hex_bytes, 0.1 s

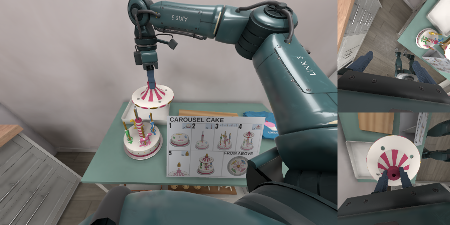R -68 204 409, 1 100 0, 25 -1 -97, 31. L -453 18 196, 0 100 0, 93 0 37, 110. Base. Head -22 41. Camera 556, 0 66 75, 100 0 0

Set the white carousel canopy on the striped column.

6F48278408047E982AC52800800800800800800000800800800800800
